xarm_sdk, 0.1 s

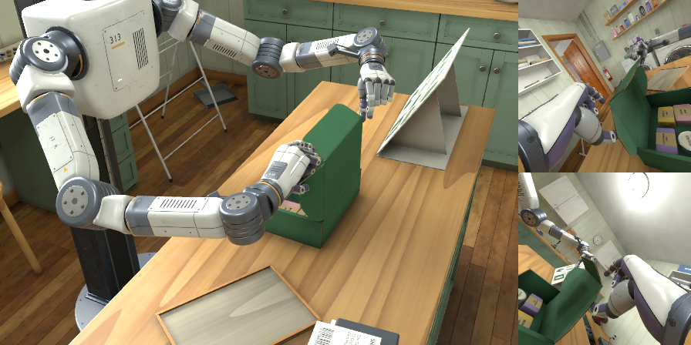R 652 -126 1028, 27 81 -52, -7 55 83, 42, tips 15 8 124, 15 85 125, 6 44 74, -10 40 66, -22 39 60. L 687 162 1019, 13 -55 -83, -43 72 -54, 41, tips 15 -8 124, 15 -86 125, 6 -44 75, -10 -40 66, -21 -39 59. Base. Camera 996 -985 1624, -39 74 -55, 89 45 -3
right.set_servo_cartesian([651.9, -126.3, 1028.3, 122.0, 11.7, 169.0])
right.set_gripper_position(368)
right.move_thumb(15.1, 7.7, 124.1)
right.move_index(15.0, 84.9, 125.0)
right.move_middle(6.2, 43.6, 74.5)
right.move_ring(-9.7, 40.2, 66.1)
right.move_little(-21.7, 39.3, 60.1)
left.set_servo_cartesian([687.0, 162.2, 1019.4, -146.7, -8.1, -154.8])
left.set_gripper_position(367)
left.move_thumb(14.6, -8.3, 124.4)
left.move_index(15.5, -85.8, 125.2)
left.move_middle(6.4, -43.8, 74.5)
left.move_ring(-9.6, -40.0, 65.8)
left.move_little(-21.3, -39.3, 59.4)
base.move(0.0, 0.0, 0.0)

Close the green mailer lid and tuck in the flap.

right.set_servo_cartesian([629.4, -116.1, 1022.7, 124.1, 9.2, 165.9])
right.set_gripper_position(370)
right.move_thumb(15.1, 8.0, 124.1)
right.move_index(15.0, 84.8, 125.0)
right.move_middle(6.2, 43.1, 74.4)
right.move_ring(-10.2, 40.1, 66.2)
right.move_little(-21.5, 38.9, 60.0)
left.set_servo_cartesian([666.4, 157.5, 1011.2, -150.2, -15.5, -147.6])
left.move_thumb(14.7, -8.0, 124.4)
left.move_middle(6.4, -43.8, 74.6)
left.move_ring(-9.6, -40.0, 65.9)
left.move_little(-20.9, -39.3, 58.9)
base.move(0.0, -0.1, 0.0)
